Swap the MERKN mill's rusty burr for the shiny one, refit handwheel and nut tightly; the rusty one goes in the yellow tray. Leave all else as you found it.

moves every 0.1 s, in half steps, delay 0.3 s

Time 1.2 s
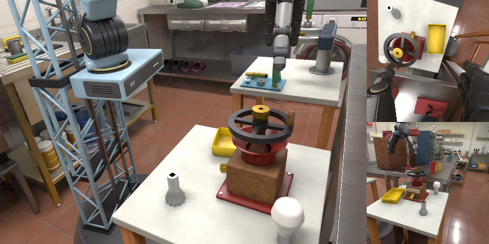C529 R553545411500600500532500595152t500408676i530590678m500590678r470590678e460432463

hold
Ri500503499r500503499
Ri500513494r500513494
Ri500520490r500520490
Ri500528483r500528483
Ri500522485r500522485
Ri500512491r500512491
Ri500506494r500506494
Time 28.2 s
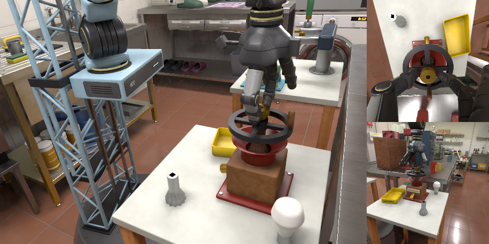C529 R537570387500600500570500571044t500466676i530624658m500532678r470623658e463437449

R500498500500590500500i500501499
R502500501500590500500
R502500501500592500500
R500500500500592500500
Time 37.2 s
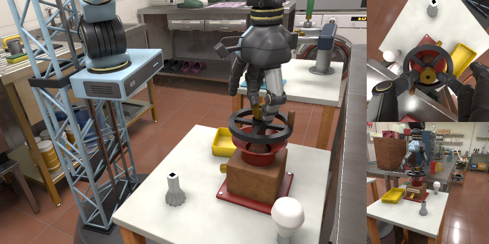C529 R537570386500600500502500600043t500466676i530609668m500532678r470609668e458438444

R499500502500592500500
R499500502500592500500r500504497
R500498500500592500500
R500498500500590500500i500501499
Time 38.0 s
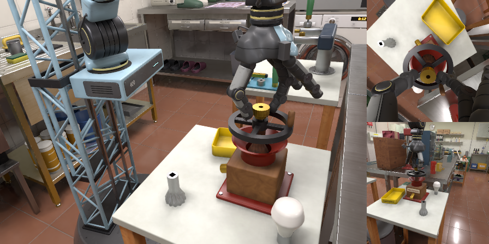C529 R537570386500600500598500520044t500465676i530624657m500532678r470625657e465437452

R500500500500590500500
R500500500500592500500
R500500500500592500500
R499498502500590500500
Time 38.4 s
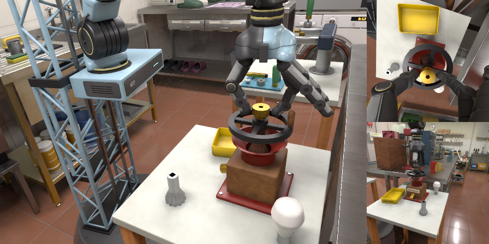C529 R537570386500600500589500455044t500465676i530625657m500532678r470625657e469437456

R499498502500590500500
R500500500500592500500
R500502500500592500500
R500500500500590500500
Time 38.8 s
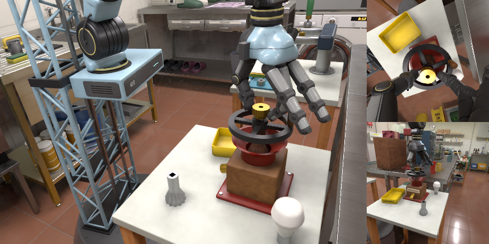C529 R537570387500600500542500409044t500465676i530625657m500532678r470625657e472437459

R500500500500590500500
R500500500500592500500
R500500500500592500500
R500500500500592500500
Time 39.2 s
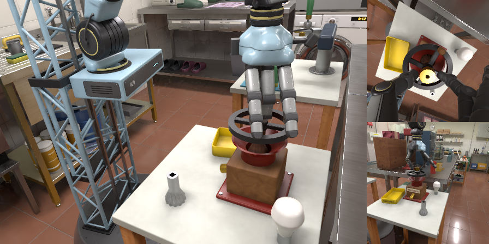C529 R537570386500600500477500403044t500465676i530625657m500532678r470625657e476438463

R500500500500594500500
R500500500500594500500
R500500500500594500500
R500500500500596500500
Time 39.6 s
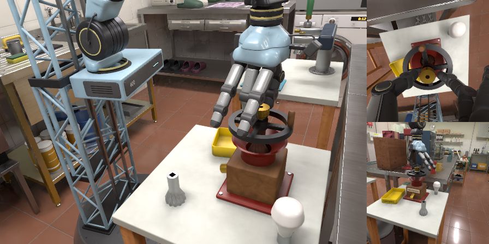C529 R537570386500600500421500439044t500465676i530625657m500532678r470625657e481438467

R500500500500596500500
R500500500500594500500
R500500500502594501500
R500500500502594501500e526512519
